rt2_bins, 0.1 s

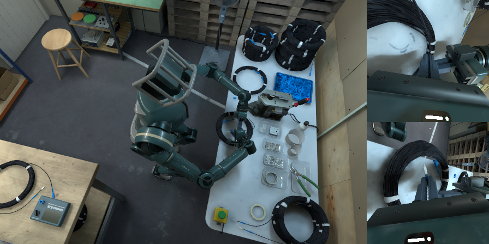R 435 68 803, -40 65 -65, -28 59 76, 5. L 470 84 811, 9 -76 -64, 2 -64 77, 2. Base. Camera 276 -542 2053, -11 43 -90, 97 24 0

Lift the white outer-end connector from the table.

0 128 128 128 128 128 128 241 128 128 128 128 128 128 195 128 128 128
